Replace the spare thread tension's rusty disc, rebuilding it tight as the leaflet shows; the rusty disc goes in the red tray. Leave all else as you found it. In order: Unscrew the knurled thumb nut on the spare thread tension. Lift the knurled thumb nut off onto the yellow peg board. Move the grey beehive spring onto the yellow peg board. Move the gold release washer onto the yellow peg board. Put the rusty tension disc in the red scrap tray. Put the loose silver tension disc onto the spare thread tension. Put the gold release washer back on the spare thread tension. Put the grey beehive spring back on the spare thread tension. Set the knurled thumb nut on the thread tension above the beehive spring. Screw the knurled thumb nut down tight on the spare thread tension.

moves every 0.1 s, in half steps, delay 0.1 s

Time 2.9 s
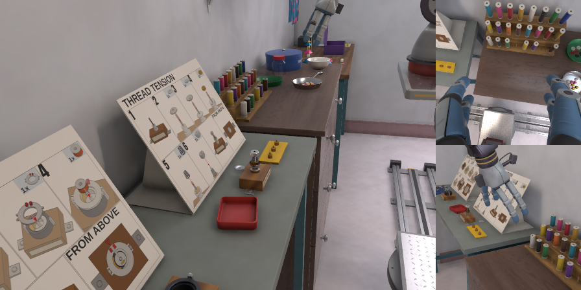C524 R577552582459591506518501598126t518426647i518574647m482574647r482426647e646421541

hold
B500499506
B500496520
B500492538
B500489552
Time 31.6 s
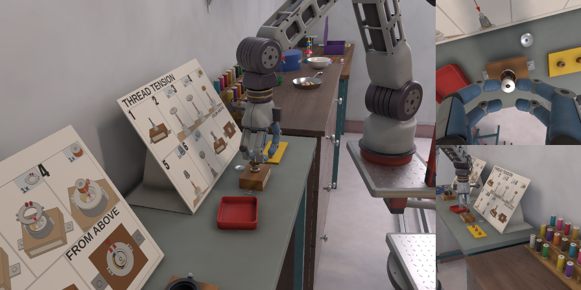C524 R519602453500600500550500586018t518483631i518518631m482517631r482484630e590499500

R503500504500468500500t500500499i500497498m500499499r500501499
R503500510500432500500t500503497i500492495m500495497r500504497
R502500516500400500500t500506496i500488493m500491495r500508495
R500500518500386500500t500508496i500487493m500491495r500509495
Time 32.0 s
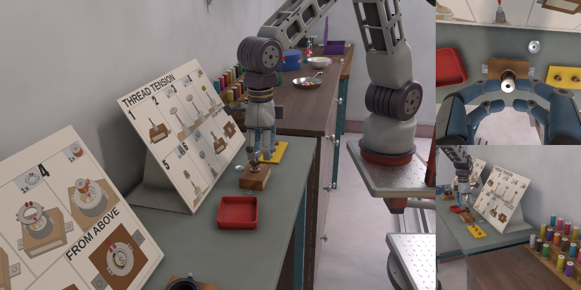C524 R520602455500600500505500600017t518483630i518516630m482511628r482489628e591499501

R496498518500382500500t500509496i500486494m500492497r500508497
R492498515500382500500t500510496
R488498513500382500500
R487500511500380500500r500503499
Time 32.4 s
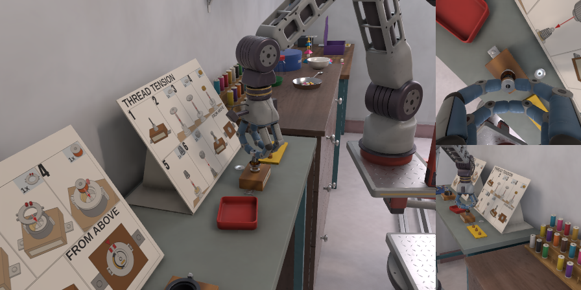C524 R518602459500600500427500568016t519484631i518516631m482506626r482493626e590498503

R483500508498380500500t500507496i500488494m500499500r500501500
R481500504498382500500t500506497i500490496m500501501r500499501
R482500500500382500500t500505497i500492496m500503501r500498501
R482500496500382500500t500504498i500493497m500503502r500497502
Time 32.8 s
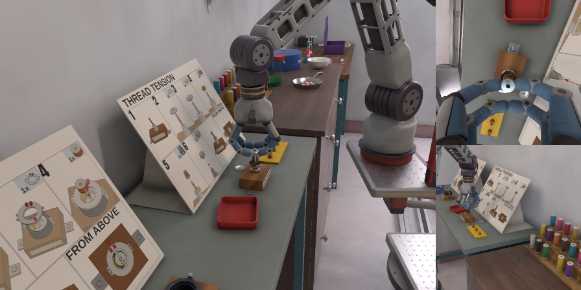C524 R515602460500600500401500486016t519484631i518516631m482508627r482492627e588499503

R485500492500382500500t500503498i500494497m500504501r500497502
R487500490500382500500
R489500487500382500500t500504498m500501500
R492500483500382500500t500505497i500492496m500499499r500501499
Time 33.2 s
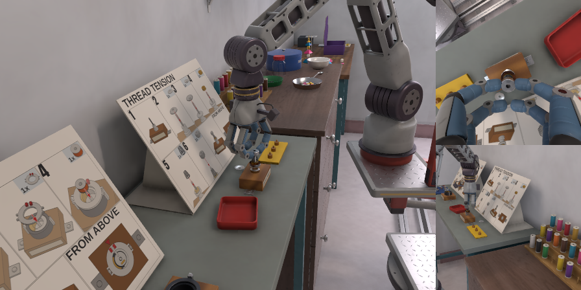C524 R511602458500600500447500415017t519483631i518517631m482511628r482490629e586501501

R496500481500382500500t500506497i500490495m500497499r500502498
R500500482500380500500t500507497m500496498r500503498
R504500482500380500500t500507496i500489494m500496498r500504498
R508500483500382500500i500489495
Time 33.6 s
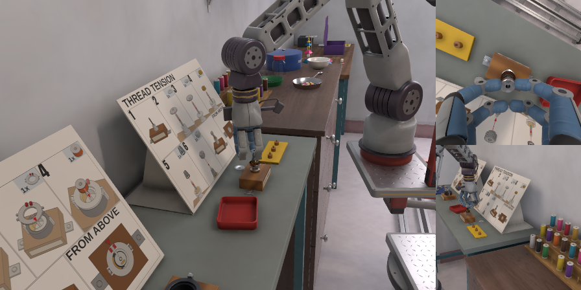C524 R511602454500600500533500406016t519484631i518516631m482508627r482492627e584502499

R512500485498382500500m500499500r500501500
R514500488498382500500t500506497i500490495
R515500492500382500500i500491496m500500501r500499500
R519500496500382500500m500501500r500499500
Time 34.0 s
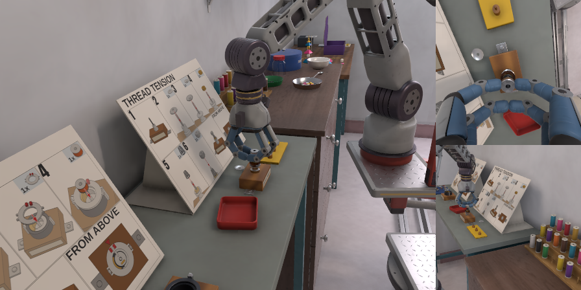C524 R514602451500600500594500465016t519484631i518516631m482507627r482493627e586502498

R518500498500386500500t500505498i500492497m500501501r500499501
R514498500500412500500m500502501r500499501
R510500501500442500500
R504500502500470500500r500499500
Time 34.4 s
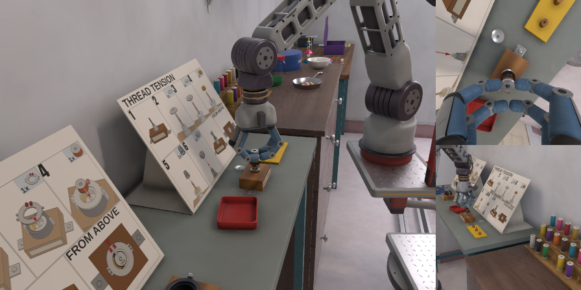C524 R517602451500600500595500530016t519483631i518516631m482509628r482492628e588501499

Ri500493496
R500500500t500505498i500493497m500501500r500499500
hold
Rt500504498i500495498
R500500500500504500500t500501499i500498499
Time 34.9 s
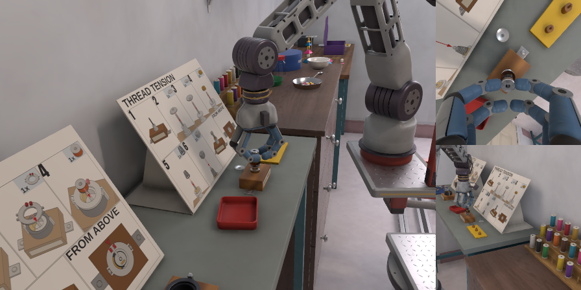C524 R517602451500600500594500534017t519483631i518516631m482510628r482491628e588500499

R498500500500510500500t500499500i500501500
R496500500500524500500
R494500499500544500500t500499500i500501500m500501500r500499500
R488500501500576500500t500499500m500502500r500498500
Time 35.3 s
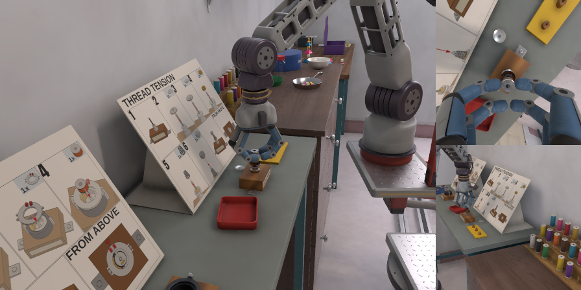C524 R516602451500600500599500516020t519482631i518518632m482510628r482490628e587501498

R484500502500602500500t500497499i500503499m500504500r500496500
R483500504500614500500t500496499i500504499m500504500r500496500
R485500506500618500500t500498500i500503500
R487502510500618500500t500501500i500501500m500504501r500495501
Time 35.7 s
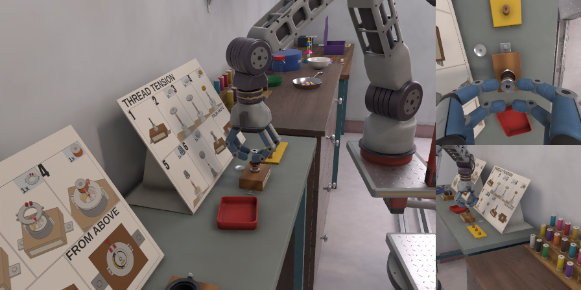C524 R513602452500600500580500439027t519478631i518521631m482514628r482487628e585502498

R488502515500618500500i500498500m500504502r500495502
R492500517502618500500m500504502
R496500518502616500500t500501500
R500500518500616500500
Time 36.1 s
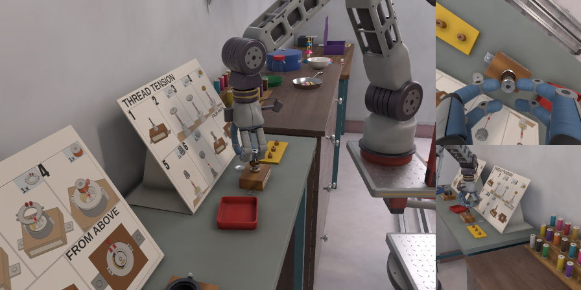C524 R511602455500600500504500400023t519480631i518519631m482518630r482482630e585502500

R504500517500618500500r500499501
R508498515500618500500
R511498513500618500500
R513500512502618500500
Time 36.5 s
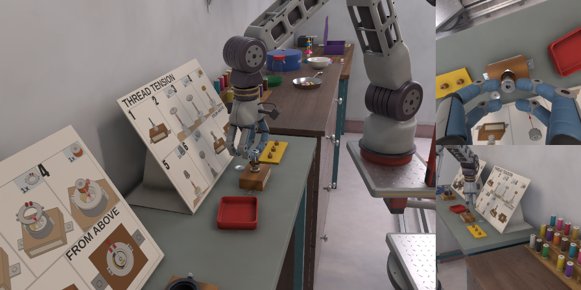C524 R512602459500600500426500433023t519480631i518519631m482519630r482481631e586500502

R515500508502616500500
R518500504500616500500
R518500502500618500500
R517500496500618500500
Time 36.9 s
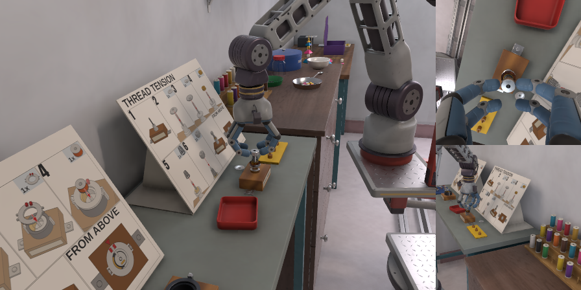C524 R516602460500600500401500514022t519480631i518519631m482519630r482481631e589499503

R517500492500618500500
R515500490500618500500
R512500487502616500500
R508500485502616500500
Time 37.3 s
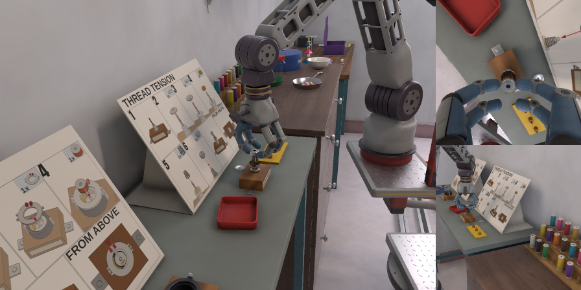C524 R519602458500600500447500585022t519480631i518519631m482519630r482481631e591498502

R506500483500618500500
R502500482500618500500
R498500484500612500500
R495500487500582500500
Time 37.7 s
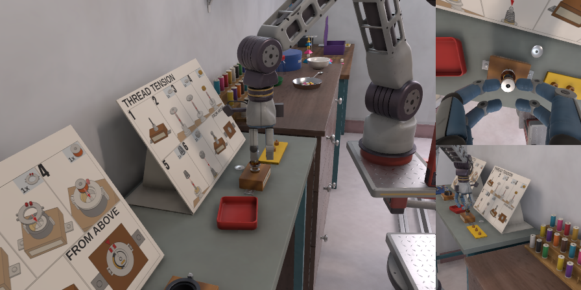C524 R520602454500600500530500595022t519480631i518519631m482519630r482481631e590499501

R497500494500550500500
R498500498500524500500
R500500498500510500500
hold
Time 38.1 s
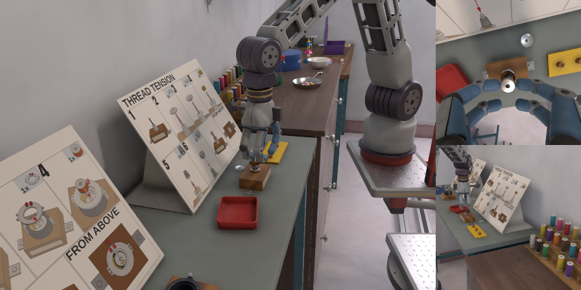C524 R519602453500600500552500585022t519480631i518519631m482519630r482481631e590499500

R500500500
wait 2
R500500500500498500500t500504500i500496500m500497500r500504500
R500500500500494500500t500505500i500495500m500495500r500505500
R502500502500484500500t500505500i500495500r500505500
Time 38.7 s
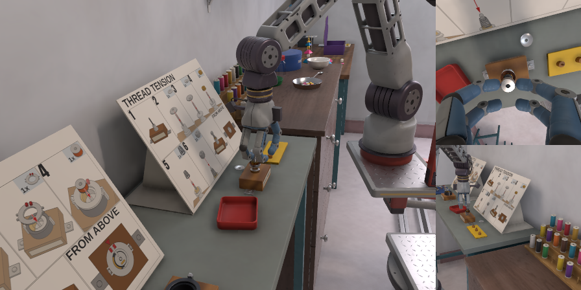C524 R519602453500600500551500586019t519482631i518518631m482517630r482483631e590499500

R503500504500468500500t500501499i500497498m500499499r500502499
R503500510500432500500t500503497i500492495m500496497r500505496
R502502516500400500500t500507495i500488493m500492495r500509494
R500500518500386500500i500487493m500491495r500509495
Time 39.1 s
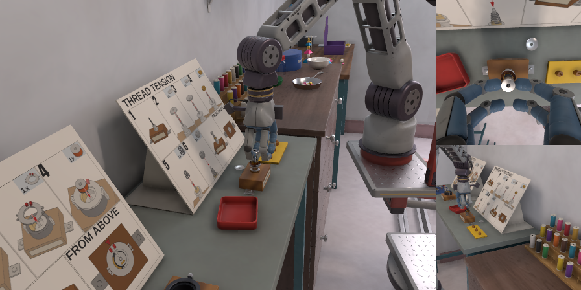C524 R520602455500600500516500599017t519483630i518517631m482513629r482488628e591499501

R496498518500382500500t500509496i500486494m500492497r500507497
R492498515498382500500r500504499
R488498513498382500500
R487500511500380500500m500497499
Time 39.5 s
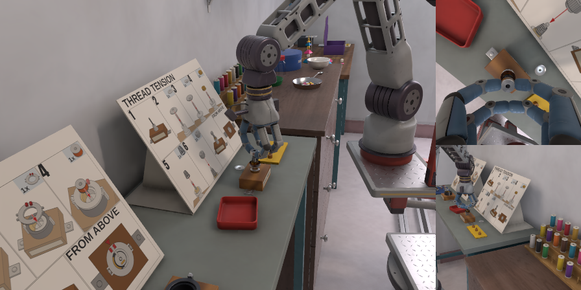C524 R519602458500600500435500576016t519484631i518516631m482507626r482494626e590498503

R483500508500380500500t499507496i500488494m500499500r500502500
R481500504500382500500t499506497i500490495m500500501r500500501
R482500500500382500500t500505497i500491496m500502501r500498501
R482500496500382500500t500504498i500493497m500502501r500497501
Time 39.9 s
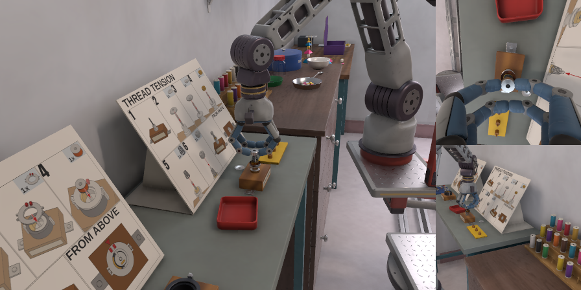C524 R515602460500600500400500497016t518484631i518516631m482507627r482494627e588499502

R485500492500382500500i500494497m500503501r500497501
R487500490500382500500t500504498
R489500487500382500500i500493497
R492500483500382500500t500505497i500491496m500499499r500501499
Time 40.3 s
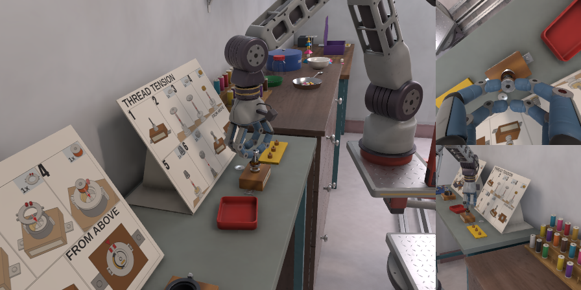C524 R512602458500600500438500421017t518483631i518517631m482510628r482491628e586501501

R496500483500380500500t500506497i500490496m500498499r500502499
R500500482500380500500t500507497i500490495m500497498r500503498
R504500482500382500500i500489495m500497499r500503499
R508500483500382498500
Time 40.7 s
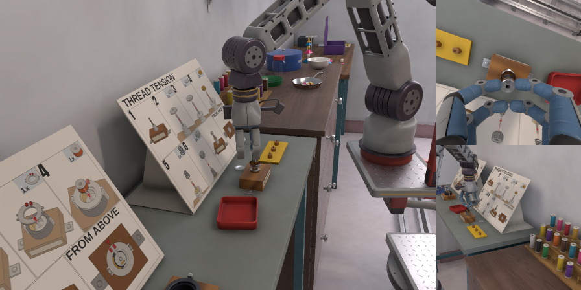C524 R511601454500600500522500402016t518483631i518516631m482508627r482493627e585502499

R510500485500382498500i500490495m500499500r500501500
R514500488498382500500t500506497i500491496
R515500492498382500500i500492496m500501500r500499500
R517500496500382500500t500505498m500502501r500498501
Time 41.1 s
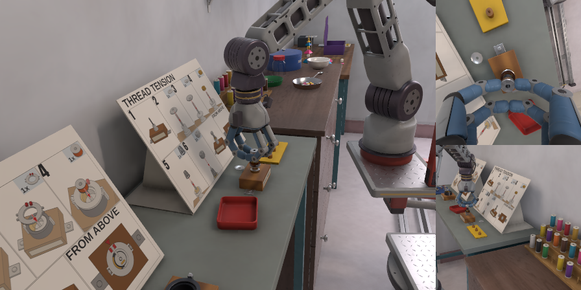C524 R513601451500600500589500455016t518483631i518516631m482508627r482493627e586502498

R518500498500386500500i500493497
R514500500498412500500
R510500501498442500500
R504500502500470500500
